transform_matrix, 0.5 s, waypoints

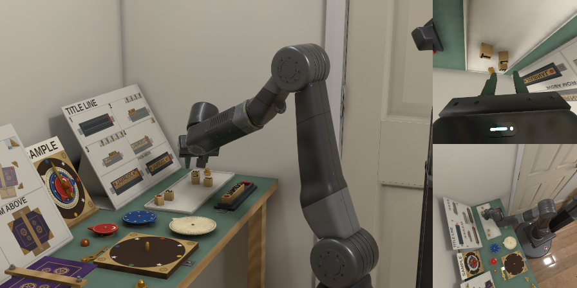R 517 -361 66, 29 -62 -73, 91 42 1, 36. Base. Camera -9 1354 584, 25 -94 -25, -97 -26 0
matrix: -0.303 0.908 0.290 0.517 0.666 0.419 -0.617 -0.361 -0.682 0.006 -0.731 0.066; gripper: 0.036
base: 0.000 0.000 0.000

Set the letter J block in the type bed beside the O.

matrix: -0.303 0.907 0.292 0.517 0.666 0.421 -0.616 -0.362 -0.682 0.007 -0.731 0.033
